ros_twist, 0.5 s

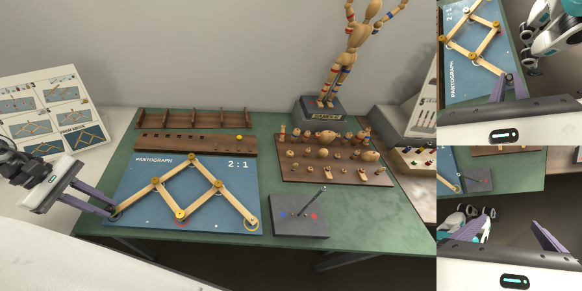R 280 -342 300, 0 0 -100, 0 -100 0, 128. L 245 368 71, 6 -54 -84, -99 -10 0, 21. Base. Head 16 50. Camera 144 21 566, 62 18 -76, 28 -96 0

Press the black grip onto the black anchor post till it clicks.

right_twist: {linear: {x: 0.000, y: 0.000, z: 0.000}, angular: {x: 0.00, y: 0.00, z: 0.00}}
right_gripper: {position: 0.128}
left_twist: {linear: {x: 0.000, y: -0.001, z: -0.010}, angular: {x: 0.00, y: 0.00, z: 0.00}}
left_gripper: {position: 0.000}
cmd_vel: {linear: {x: 0.000, y: 0.000}, angular: {z: 0.000}}
head: {pan: 0.00, tilt: 0.00}
